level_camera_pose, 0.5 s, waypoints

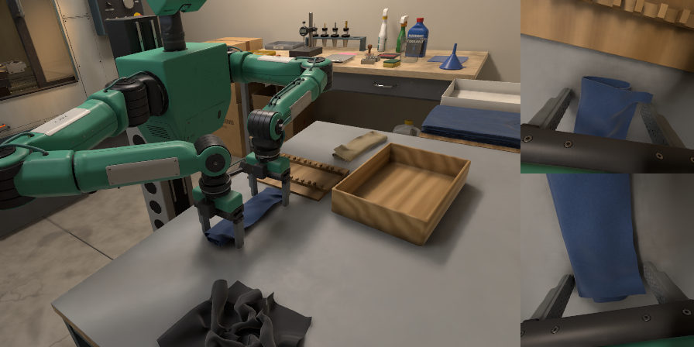R -121 502 633, -1 100 0, 82 1 -58, 93. L -5 501 791, 0 100 0, 82 0 -57, 93. Base. Camera 514, -3 48 88, 100 6 0
R470625408499600500582501442093 L499625448500600500582500443093 B500500500

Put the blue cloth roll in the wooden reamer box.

R470625408499600500582501442083 L499625448500600500582500443083
